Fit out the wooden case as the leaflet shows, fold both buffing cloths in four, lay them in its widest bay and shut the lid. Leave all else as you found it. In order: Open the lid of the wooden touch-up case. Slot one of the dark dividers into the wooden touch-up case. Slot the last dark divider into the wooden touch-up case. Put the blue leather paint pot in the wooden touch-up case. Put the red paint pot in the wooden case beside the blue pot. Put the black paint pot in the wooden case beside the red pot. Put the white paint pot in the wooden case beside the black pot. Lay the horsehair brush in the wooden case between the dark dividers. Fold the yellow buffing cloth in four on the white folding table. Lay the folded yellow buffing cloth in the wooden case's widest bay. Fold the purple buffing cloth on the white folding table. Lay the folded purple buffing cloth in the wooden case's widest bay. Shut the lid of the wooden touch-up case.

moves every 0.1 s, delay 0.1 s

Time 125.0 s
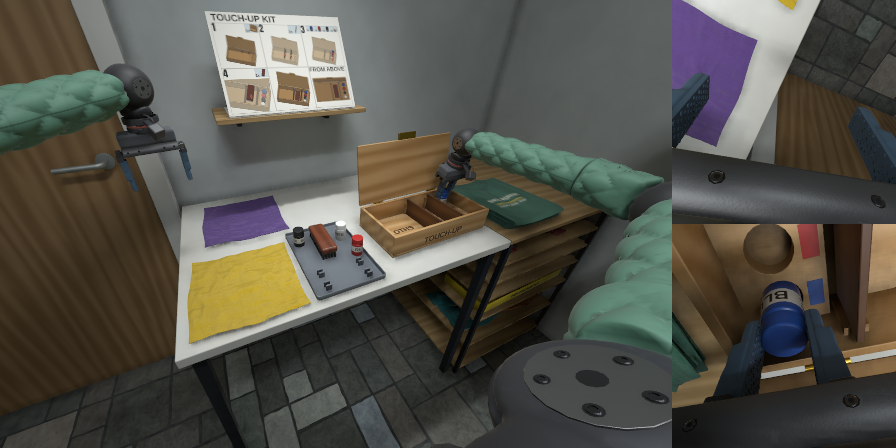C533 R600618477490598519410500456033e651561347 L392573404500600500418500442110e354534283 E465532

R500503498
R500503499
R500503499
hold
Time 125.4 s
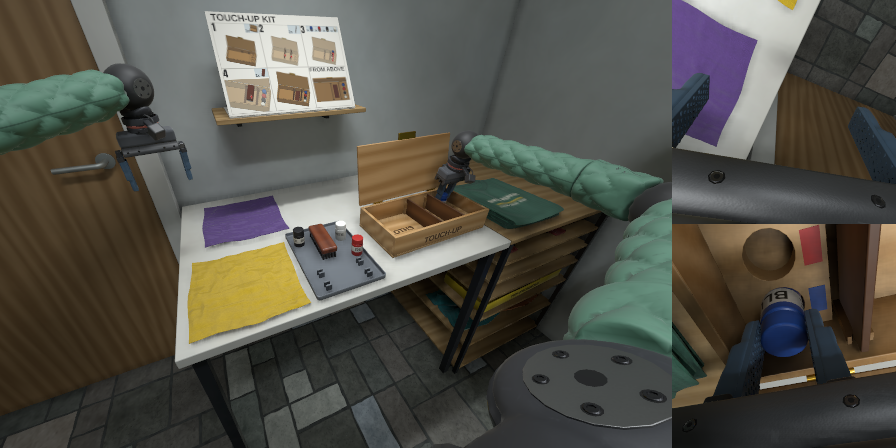C533 R600620477490598519410500456033e651561347 L392573404500600500418500442110e354534283 E465532

hold
R499499499500500500510
R499499499500500500507
hold
hold
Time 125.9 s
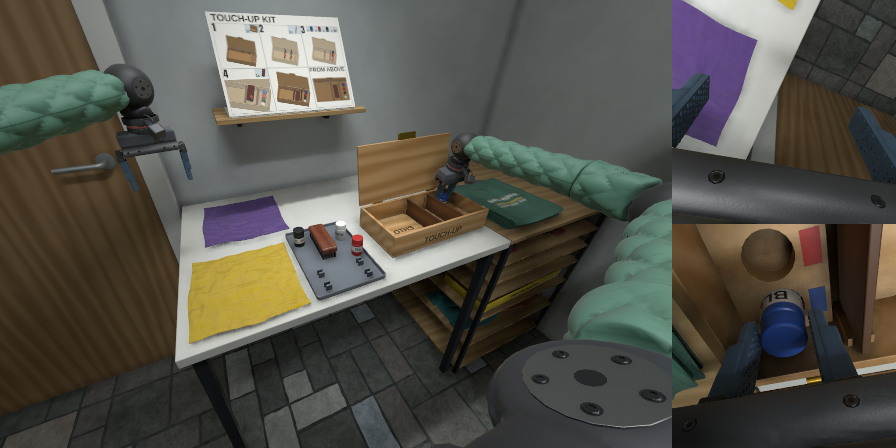C533 R600620477490598519410500456043e651561348 L392573404500600500418500442110e354534283 E465532

R500496498
R500487498
R500475498
R497462496
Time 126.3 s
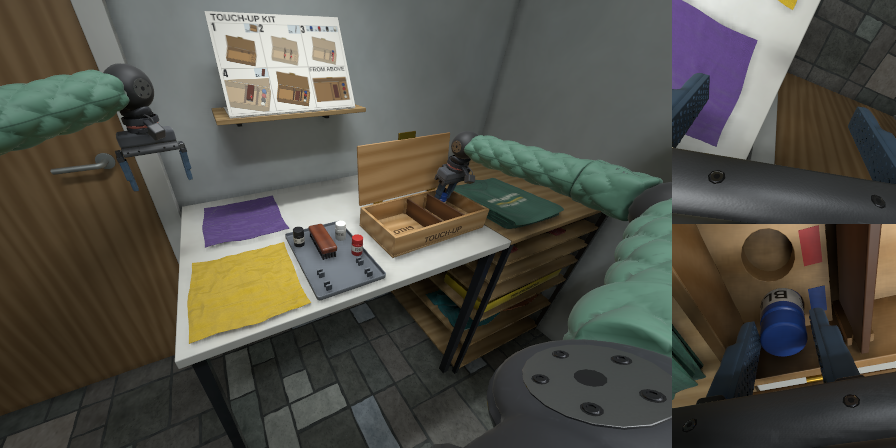C533 R600619477490598519410500456040e651561347 L392573404500600500418500442110e354534283 E465532

R492455493
R481464484
R469477475500499500503
R462490470
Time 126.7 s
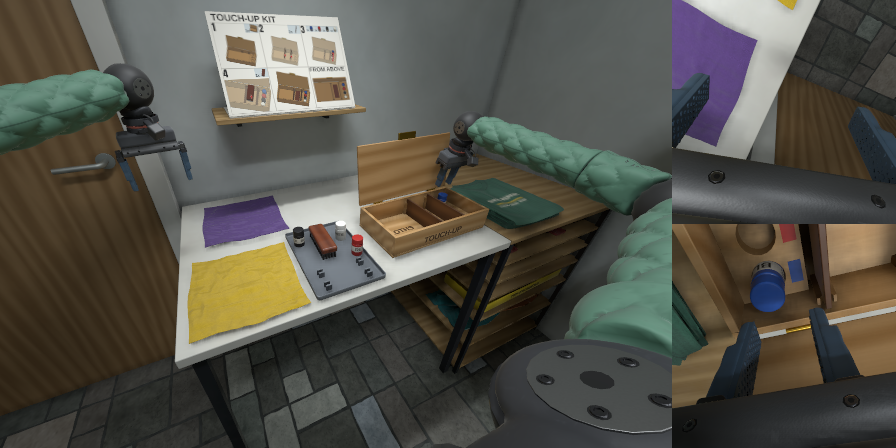C533 R594602472490598519410500456040e653558346 L392573404500600500418500442110e354534283 E465532

R460495469500500500500
R459496469
R459496469
R459496469
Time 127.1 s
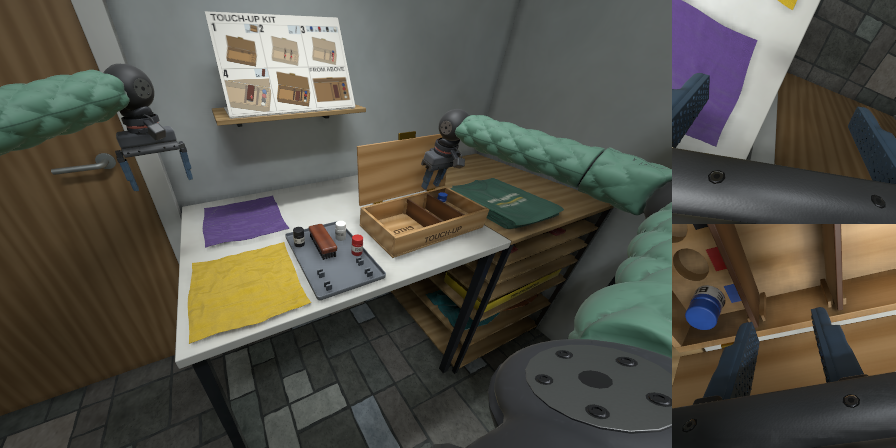C533 R577601460491598519410500456043e654557344 L392573404500600500418500442110e354534283 E465532

R459497468499500500503
R460497468
R459497468
R460497468
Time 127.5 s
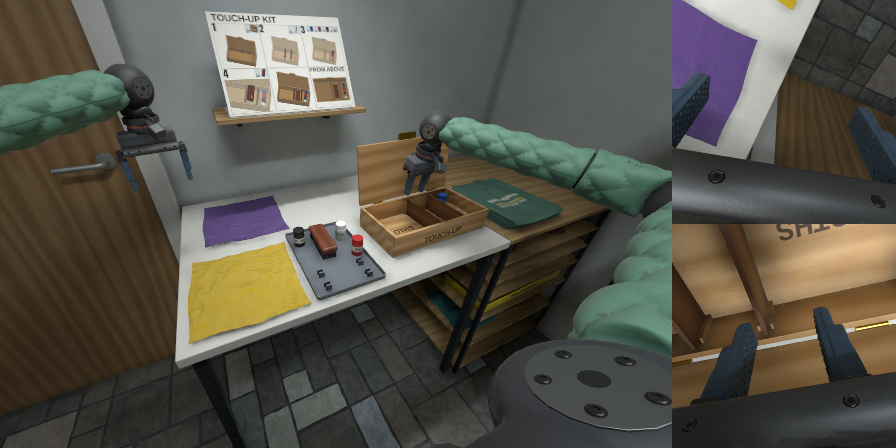C533 R560600446491598519410500456046e653558346 L392573404500600500418500442110e354534283 E465532

R461498466
R464500465
R464502464e490506512 Le507504507
R464502463
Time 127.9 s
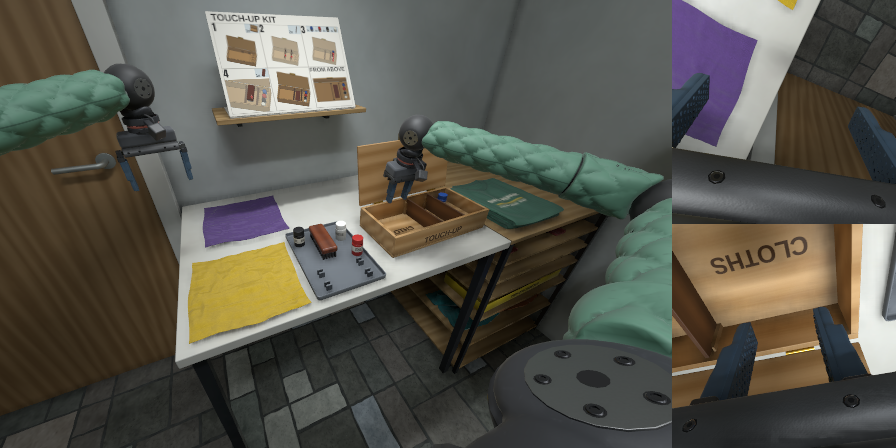C533 R544600432491598519410500456046e651560348 L392573404500600500418500442110e355534284 E465532

R460501459
R460503460
R465506466
R468510471
